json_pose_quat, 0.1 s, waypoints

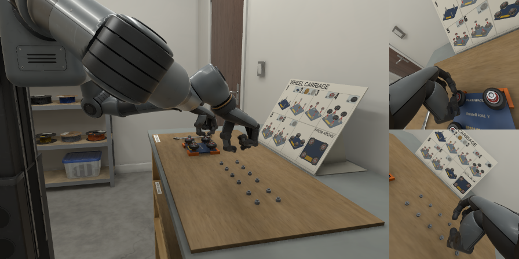R 510 -111 998, 0 0 -100, 98 19 0, 8, tips 17 29 108, 25 64 109, 6 43 75, -13 40 66. L 500 245 952, 0 0 -100, -84 -54 0, 1, tips 17 -33 107, 25 -57 109, 6 -44 72, -13 -40 64. Base. Camera 243 -835 1243, 19 95 -23, 98 -19 0
{"right": {"position": [0.510, -0.111, 0.998], "rotation": [0.002, -0.635, -0.772, 0.001], "gripper": 0.008, "thumb": [0.017, 0.029, 0.108], "index": [0.025, 0.064, 0.109], "middle": [0.006, 0.043, 0.075], "ring": [-0.013, 0.040, 0.066]}, "left": {"position": [0.500, 0.245, 0.952], "rotation": [0.000, 0.878, -0.478, 0.000], "gripper": 0.001, "thumb": [0.017, -0.033, 0.107], "index": [0.025, -0.057, 0.109], "middle": [0.006, -0.044, 0.072], "ring": [-0.013, -0.040, 0.064]}, "base": [0.000, 0.000, 0.000]}

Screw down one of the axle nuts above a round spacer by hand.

{"right": {"position": [0.509, -0.110, 0.998], "rotation": [0.001, -0.635, -0.772, 0.002], "gripper": 0.009, "thumb": [0.017, 0.028, 0.108], "ring": [-0.013, 0.041, 0.066]}, "left": {"position": [0.501, 0.245, 0.950], "rotation": [0.000, 0.737, -0.675, 0.000], "gripper": 0.000, "thumb": [0.018, -0.041, 0.104], "index": [0.025, -0.050, 0.106], "middle": [0.006, -0.044, 0.070], "ring": [-0.013, -0.040, 0.061]}}
